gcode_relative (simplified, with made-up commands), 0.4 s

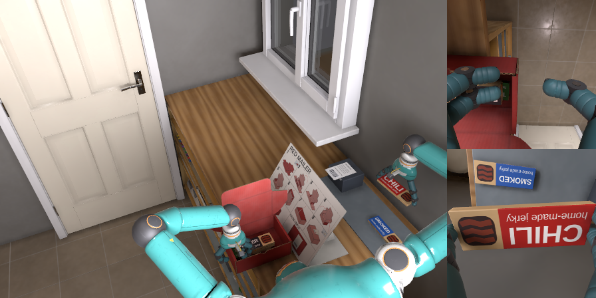R 397 -526 223, 11 -1 -99, 97 23 11, 126, tips 0 -80 142, 12 82 142, -12 82 142. L 384 129 130, 1 0 -100, -4 100 0, 42, tips 0 30 129, 12 -29 131, -12 -29 131. Base. Camera -496 341 1389, 75 -18 -64, -30 -95 -8

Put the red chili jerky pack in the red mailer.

T1 G91 G1 X10.3 Y61.1 Z84.2 A-1.2 B-2.8 C11.1 S126.1
T2 G91 G1 X0.0 Y0.0 Z0.0 A0.0 B0.0 C0.0 S41.9
